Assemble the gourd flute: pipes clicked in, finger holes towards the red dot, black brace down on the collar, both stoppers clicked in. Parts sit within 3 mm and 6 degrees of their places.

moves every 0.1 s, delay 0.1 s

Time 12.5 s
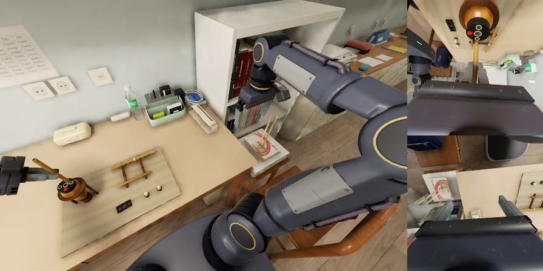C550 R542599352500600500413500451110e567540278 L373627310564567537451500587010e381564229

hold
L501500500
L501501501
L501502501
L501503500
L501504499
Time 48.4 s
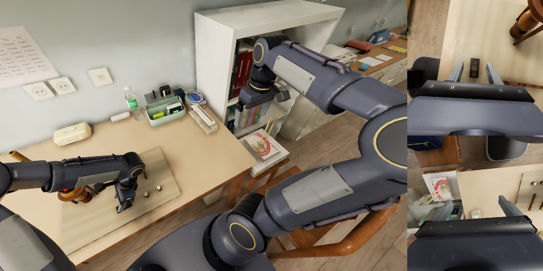C550 R542600352500600500413500451110e567540277 L413669298456585471444500583053e400566272

hold
hold
hold
L499500499
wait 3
L500507499
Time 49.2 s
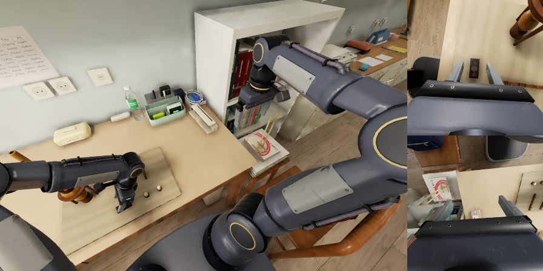C550 R542600352500600500413500451110e567540277 L413669298456585471444500583053e400566272

L499514499
L499520499
L500521500500500500500e497516511
L501518499
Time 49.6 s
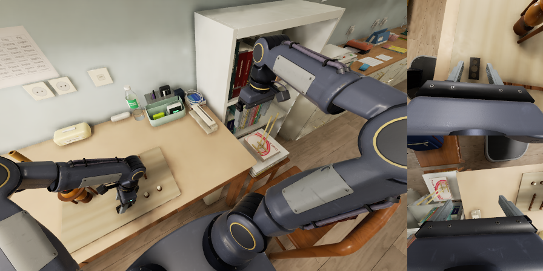C550 R542600352500600500413500451110e567540277 L412677298456585471444500583053e399572276

L500512499
L500505499
hold
hold
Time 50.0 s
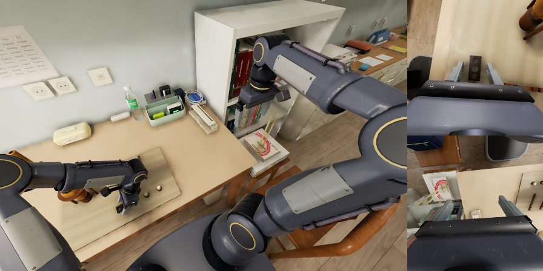C550 R542599352500600500413500451110e567540277 L412680298456585471444500583053e399574278

L500499499500500500460
L500500499500500500460
L500500499500500500460
hold
L500499499500500500460
L500499499500500500472
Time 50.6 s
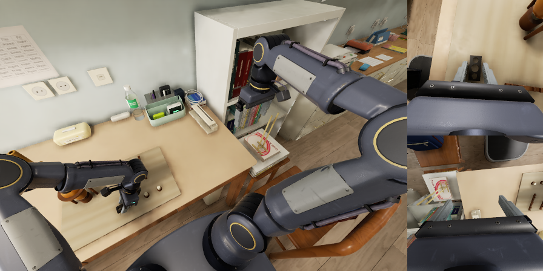C550 R542599352500600500413500451110e567540277 L412680298456585470444500583027e399574278

hold
hold
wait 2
L500490500
L499479500
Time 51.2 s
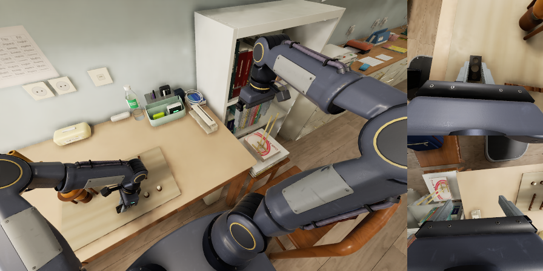C550 R542599352500600500413500451110e567540277 L412678298456585470444500583027e399573277

L498465499
L496455499500501500500
L494449500e500472469
L490446500e500474467
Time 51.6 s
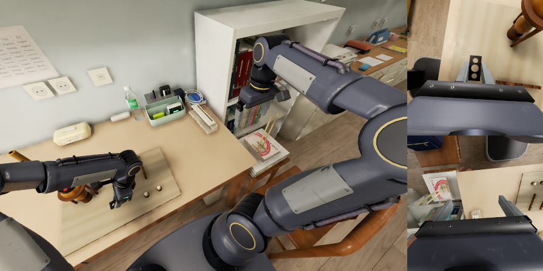C550 R542599352500600500413500451110e567540277 L411660298456585471445500584027e400562266

L486446500e502476467
L484446500e503478468
L482445501500501500500
L482446501
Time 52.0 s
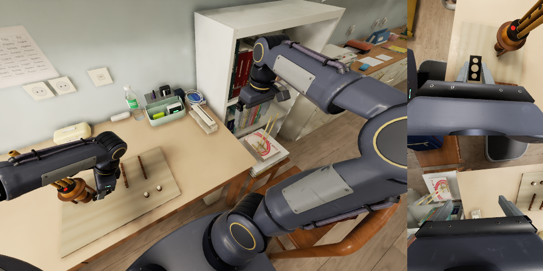C550 R542600352500600500413500451110e567540278 L404637299456585472446500584027e401552252

L483447501
L483446501500501501500
L483447501
L482446501
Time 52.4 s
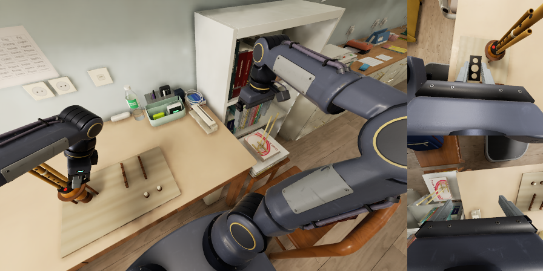C550 R542600352500600500413500451110e567540278 L397614300455585472447500585027e404546242

L482446501500501500500
L482448501
L478450503500501501500
L471453505e509497505
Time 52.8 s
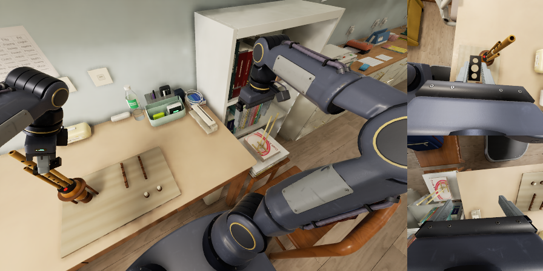C550 R542600352500600500413500451110e567540278 L389591301455585473448500585027e407544239

L462467509e507500511
L456481512500501501500e502503517
L459494512e497506517
L467501510
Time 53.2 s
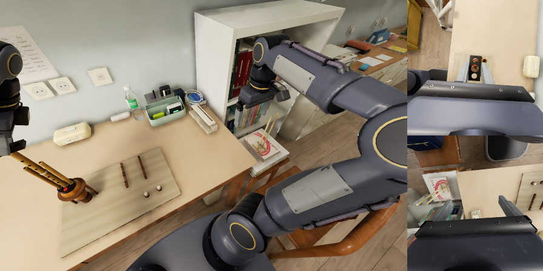C550 R542599352500600500413500451110e567540278 L372581305455585473449500586027e408545245

L481507505
L494508501
L500505499
hold
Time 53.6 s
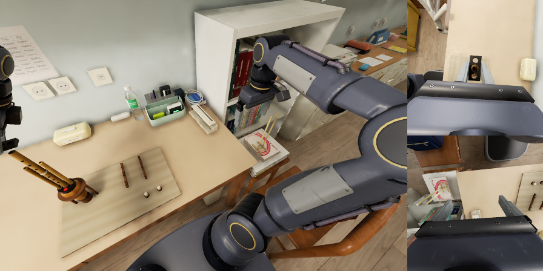C550 R542599352500600500413500451110e567540278 L367584307454585473449500586027e407546246

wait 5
L501500499
L501501499
L500503499
L500504498
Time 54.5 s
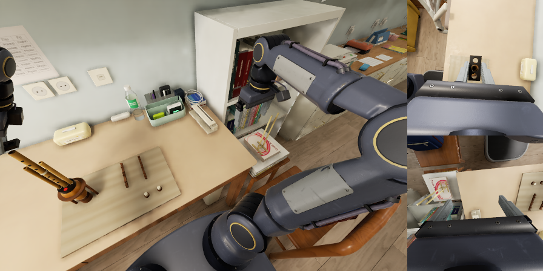C550 R542599352500600500413500451110e567540278 L367584307454585473449500586027e406546246

L500505498
L501504499
L501505499
L500505499
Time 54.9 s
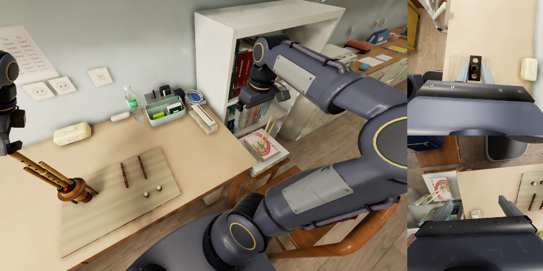C550 R542599352500600500413500451110e567540278 L367587307454585473449500586027e406546246

L500505499
L500505499
L500504499
hold
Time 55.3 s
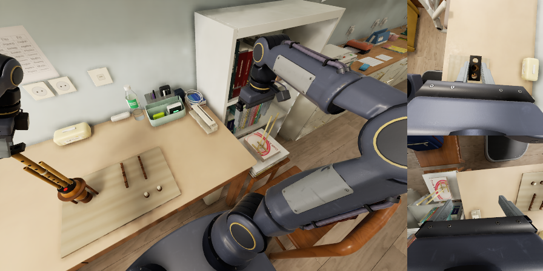C550 R542599352500600500413500451110e567540278 L367589307454585473449500586027e406546246

hold
hold
L501506499
L501513498
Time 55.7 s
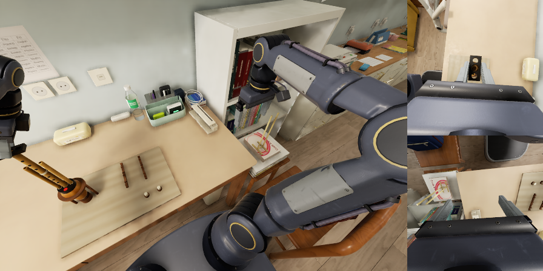C550 R542599352500600500413500451110e567540278 L367591307454585473449500586027e406546246

L500519498
L500522499
L500523499
L500521499
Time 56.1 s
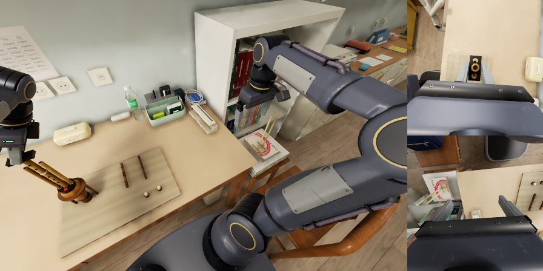C550 R542599352500600500413500451110e567540278 L367601307454585473449500586027e405547245

L500516498
L501511498
L501507499
L500506499
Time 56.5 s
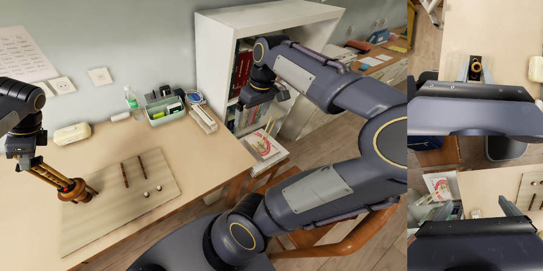C550 R542599352500600500413500451110e567540278 L367605307454585473449500586027e404547245

L500503499
hold
hold
hold
L500505499
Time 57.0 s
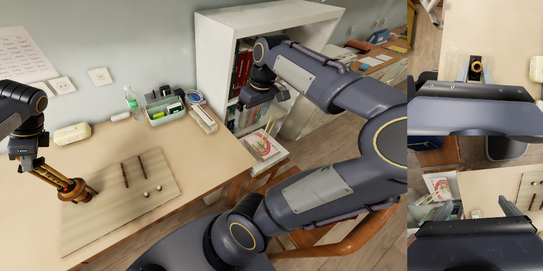C550 R542599352500600500413500451110e567540278 L367606307454585473449500586027e404548245

L500511499
L500515499
L500516499
L500513499
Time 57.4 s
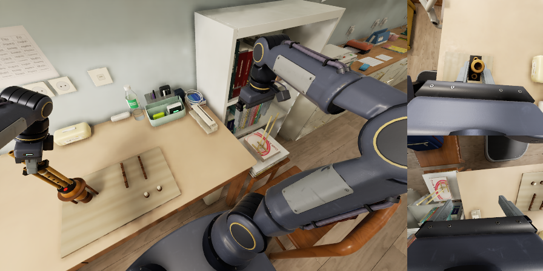C550 R542599352500600500413500451110e567540278 L367612307454585473449500586027e403548246

L501509499
L501507499
L500505499
hold
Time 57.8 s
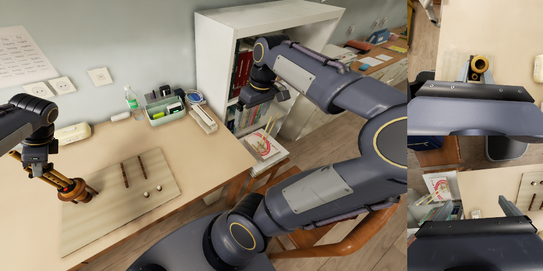C550 R542599352500600500413500451110e567540278 L367616307454585473449500586027e403549247

hold
hold
L500501499
L500503499
L500499499
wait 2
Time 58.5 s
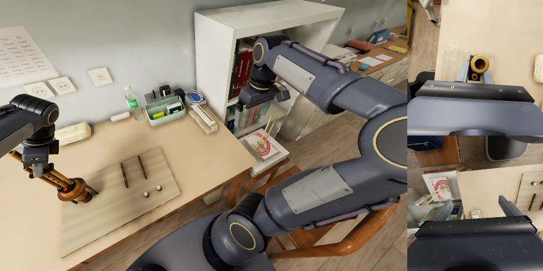C550 R542600352500600500413500451110e567540278 L367616307454585473449500586027e403549247

hold
hold
hold
L500500499500500500526
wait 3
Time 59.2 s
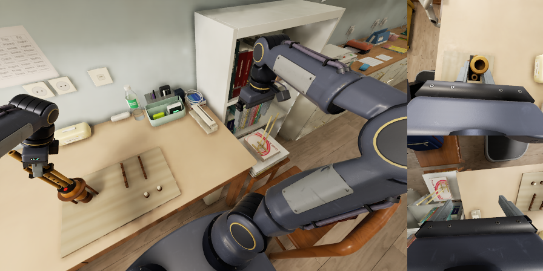C550 R542599352500600500413500451110e567540278 L367616307454585473449500586038e402549247

hold
hold
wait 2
L508497503
L517496507
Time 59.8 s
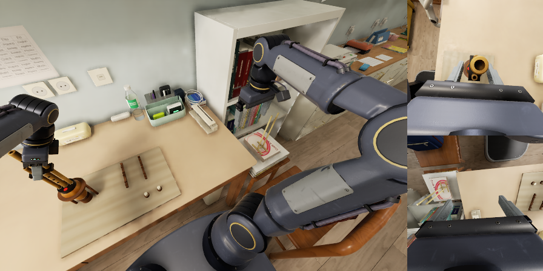C550 R542599352500600500413500451110e567540278 L367616307454585473449500586053e403549247

L527495512
L536496515501500499500
L544502513502500497500
L549511508503500494500
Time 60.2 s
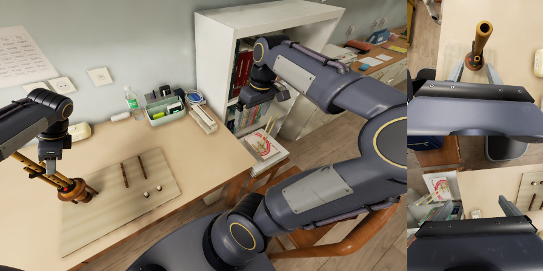C550 R542599352500600500413500451110e567540277 L381615313455586474449500586053e406549252

L549518503504500492500
L549523500505500491497
L546528498505500491500
L543533497505500490493
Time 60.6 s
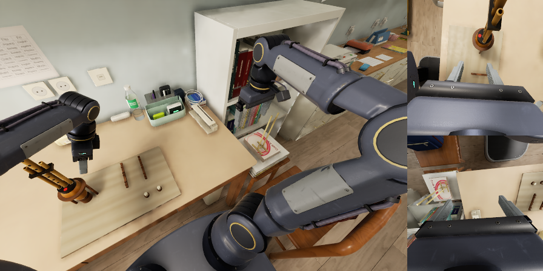C550 R542599352500600500413500451110e567540278 L402623315465591479449500586053e408548253

L538537496506500489500
L535540495506501489496
L533542495506501489500e491507505
L532543495507500489496
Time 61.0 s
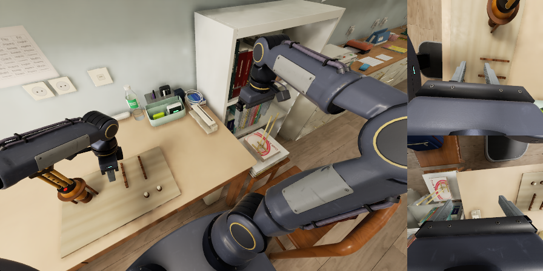C550 R542599352500600500413500451110e567540278 L419642313481597488450501587042e406550255

L531544495507500489500
L528542495506501490500
L524541495505501491500
L519537496504500493500
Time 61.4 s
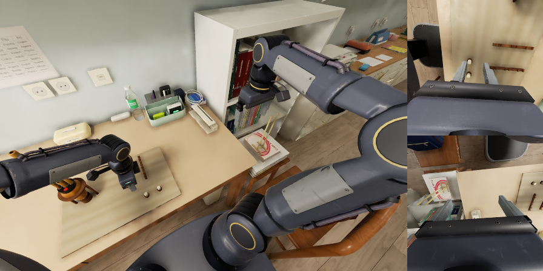C550 R542600352500600500413500451110e567540278 L432661312495600497450500587038e403555260

L512527497503500495500
L507517498502500497497
L503508499501500499497
hold
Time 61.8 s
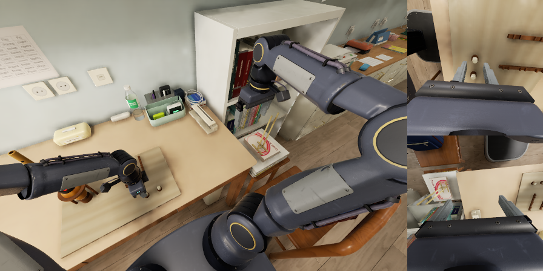C550 R542600352500600500413500451110e567540278 L436670311500600500450500587038e403558264

L499499499500500500497
hold
hold
hold
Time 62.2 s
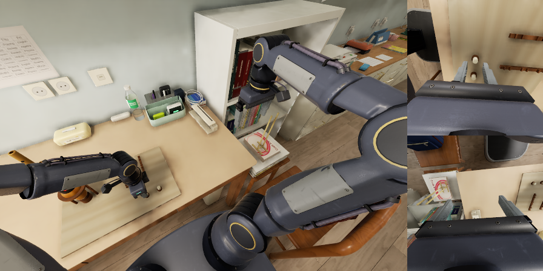C550 R542600352500600500413500451110e567540278 L435670311500600500450500587035e402558264

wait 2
L500505499
L500512499
L500516499
L500516499
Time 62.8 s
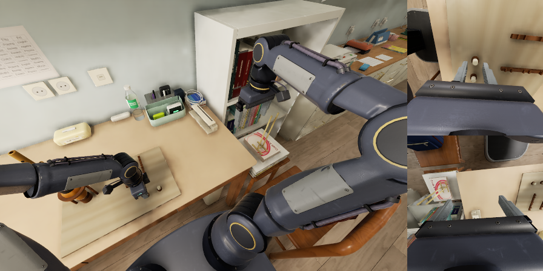C550 R542600352500600500413500451110e567540278 L435674311500600500450500587035e402560267

L500513499500501500500
L500509499
L500505499
L500501499
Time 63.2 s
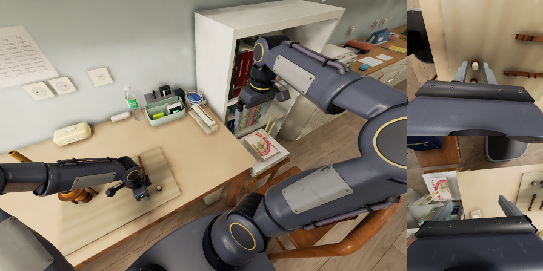C550 R542600352500600500413500451110e567540277 L435679311500600500451500587035e403562270

hold
L500499499500500500465
hold
hold
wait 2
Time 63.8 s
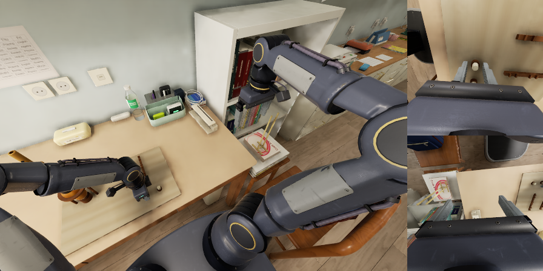C550 R542600352500600500413500451110e567540277 L435679311500600500451500587023e403562270

hold
hold
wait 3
L500490499
L500480499
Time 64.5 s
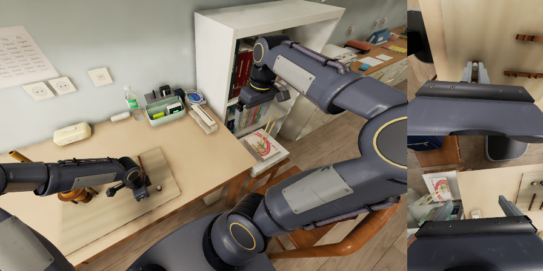C550 R542600352500600500413500451110e567540277 L435679311500600499451500587014e403561269

L498467499
L495458499
L490451500e496483467
L485449501500499500500e496485466
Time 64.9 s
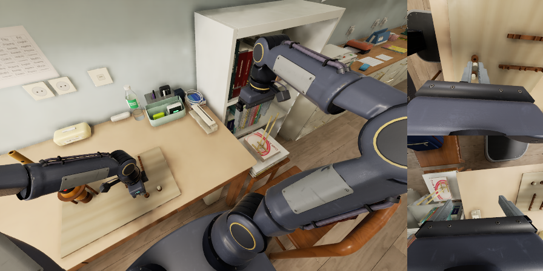C550 R542600352500600500413500451110e567540277 L434663311500600500451500587014e402554257

L480450501
L478451501
L477450501
L478451501
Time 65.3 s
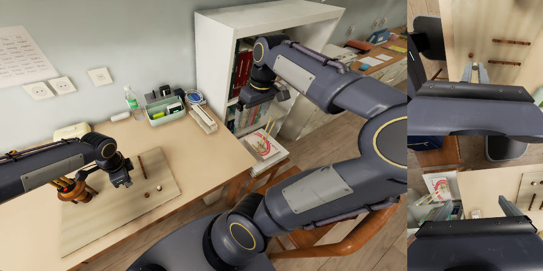C550 R542599352500600500413500451110e567540278 L425641312500600500450500587014e402548244

L478451502500499500500
L478451502
L476453501
L473454500
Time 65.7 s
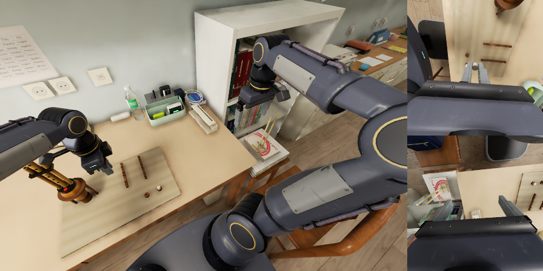C550 R542599352500600500413500451110e567540278 L416620313500600500450500586014e404545236

L468457500
L463462499
L456472498500499501500
L451482497
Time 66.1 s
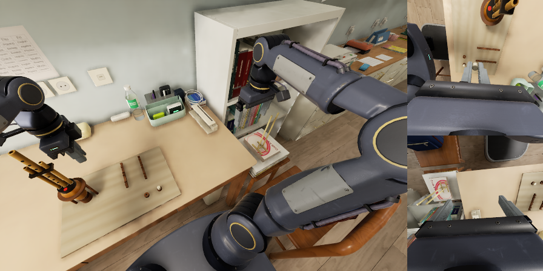C550 R542599352500600500413500451110e567540278 L401602313500600500450500586014e404545235

L448491496
L450497495500500500500
L459501495
L468502495
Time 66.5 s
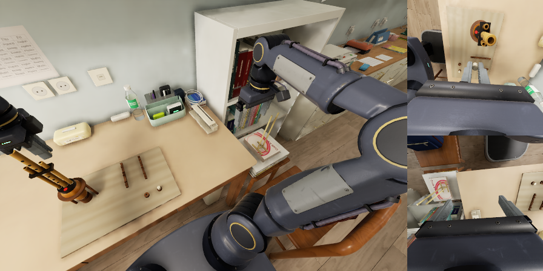C550 R542599352500600500413500451110e567540278 L380599311501600500449500586014e400548236

L481503496
L492504497
L499503498
hold
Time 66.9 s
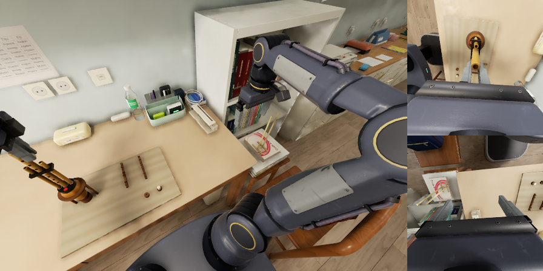C550 R542599352500600500413500451110e567540278 L373601310500600500449500586014e398549236

hold
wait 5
L500501499
L501502499
L501504499
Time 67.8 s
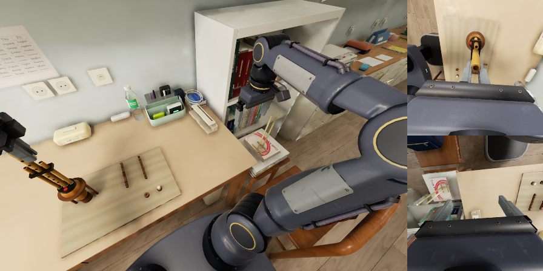C550 R542599352500600500413500451110e567540278 L373601310500600500449500586014e398549236

L500504499
L500504499
L500504499
L501505499
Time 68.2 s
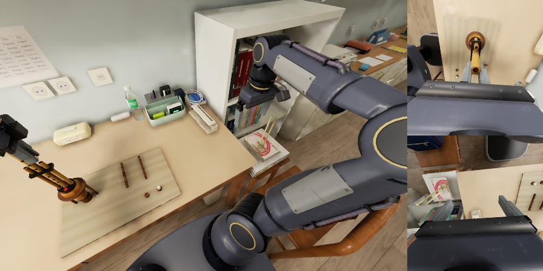C550 R542599352500600500413500451110e567540278 L373603310500600500449500586014e398549236

L501505499
L500504499
L500504499
L501504499
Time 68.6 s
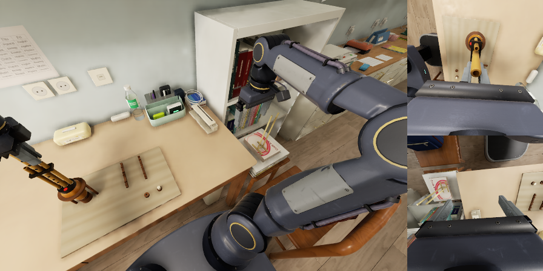C550 R542599352500600500413500451110e567540278 L373606310500600500449500586014e398549236

L501504499
L500504499
L500499499
hold
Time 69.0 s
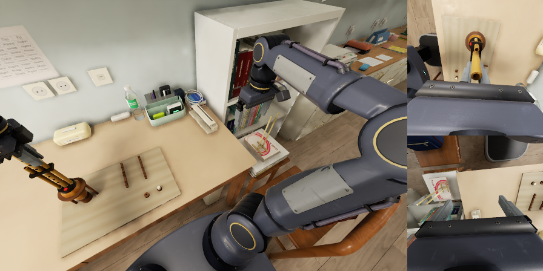C550 R542599352500600500413500451110e567540278 L373607310500600500449500586014e397549236

hold
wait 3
L500502499
L500504499
L500507499
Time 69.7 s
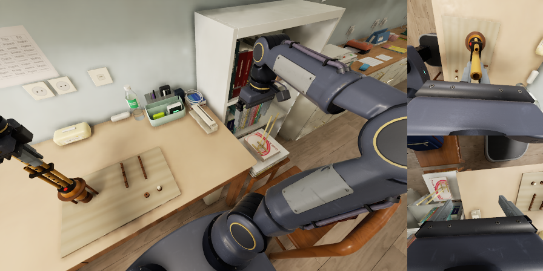C550 R542599352500600500413500451110e567540278 L373607310500600500449500586014e397549236

L500509499
L500511499
L499513498
L499513498
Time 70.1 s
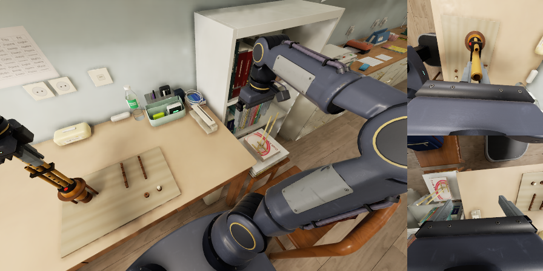C550 R542600352500600500413500451110e567540278 L373607311500600501449499586014e397549236

hold
hold
hold
L498506498
L498501498499500500527
